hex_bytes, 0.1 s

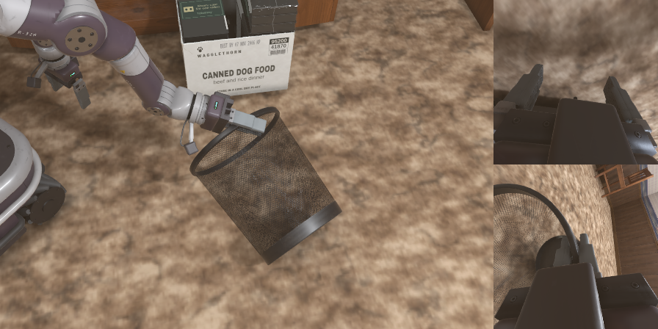R 42 870 651, 95 28 -13, 23 -92 -30, 14. L -452 1017 865, 0 100 0, 82 0 -58, 94. Camera 1170, 2 84 54, 100 -2 0

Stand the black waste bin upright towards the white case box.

7D38C17F18A57C58AFFFF800800800800800800000
